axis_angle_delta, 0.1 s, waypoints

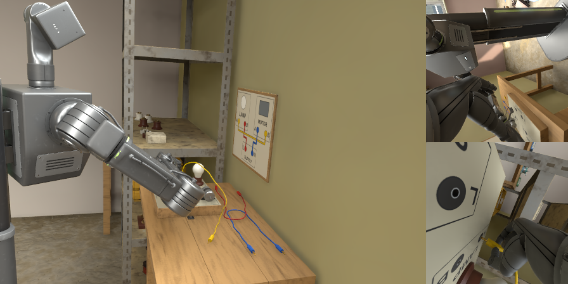R 590 15 69, 89 -16 -43, 17 98 0, 1, tips 15 29 89, 16 47 91, 5 38 53, -9 36 47, -18 35 43. L 349 228 166, 52 -62 -58, 76 65 -1, 81, tips 13 10 103, 18 -89 104, 3 -90 105, -11 -90 102, -24 -88 86. Base. Camera -267 -942 492, 71 67 -21, 69 -72 7

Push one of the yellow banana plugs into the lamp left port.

right position: -0.2 0.0 -0.1; rotation: 0.21 0.98 0.00 3.1; gripper: 0.1; thumb: 0.3 2.1 -1.3; index: 0.5 -1.9 -1.5; middle: 0.0 0.0 0.0; ring: 0.0 0.0 0.0; little: 0.0 0.0 0.0
left position: 0.0 0.0 0.1; rotation: -0.15 -0.70 0.70 0.5
base: 0.0 0.0 0.0
